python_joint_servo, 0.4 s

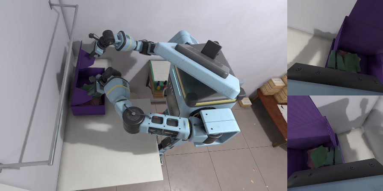R joints 42 45 -13 99 -139 83 19, 564 -426 261, 62 -2 -79, -6 -100 -2, 2. L joints 94 -9 -95 71 -136 81 90, 557 -114 259, 68 4 -74, 8 -100 1, 2. Torso joints 513. Base. Camera 419 498 1139, -18 -54 -82, -98 12 13
right.servo_j([0.729, 0.784, -0.225, 1.728, -2.429, 1.447, 0.338])
right.gripper.move(0.002)
left.servo_j([1.639, -0.153, -1.666, 1.231, -2.370, 1.416, 1.574])
left.gripper.move(0.002)
torso.move(0.513)
base.move(0.000, 0.000, 0.000)

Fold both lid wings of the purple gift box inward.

right.servo_j([0.545, 0.812, -0.151, 1.846, -2.482, 1.298, 0.390])
right.gripper.move(0.004)
left.servo_j([1.613, -0.139, -1.741, 1.343, -2.507, 1.441, 1.716])
left.gripper.move(0.004)
